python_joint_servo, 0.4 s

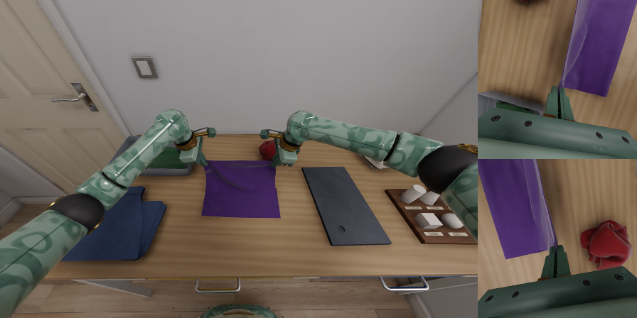R joints 83 32 -88 84 99 -79 -17, 572 -135 136, 20 20 -96, 98 1 20, 2. L joints 57 23 -44 84 88 -111 -16, 571 131 142, 19 -24 -95, -98 1 -20, 2. Torso joints 341. Base. Head 0 46. Camera 146 0 599, 70 0 -72, 0 -100 0
right.servo_j([1.446, 0.566, -1.537, 1.467, 1.735, -1.386, -0.290])
right.gripper.move(0.002)
left.servo_j([0.988, 0.393, -0.770, 1.474, 1.540, -1.934, -0.275])
left.gripper.move(0.002)
torso.move(0.341)
base.move(0.000, 0.000, 0.000)
head.move(-0.001, 0.800)

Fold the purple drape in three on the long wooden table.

right.servo_j([1.441, 0.574, -1.545, 1.492, 1.715, -1.383, -0.269])
left.servo_j([0.975, 0.400, -0.777, 1.497, 1.525, -1.932, -0.254])
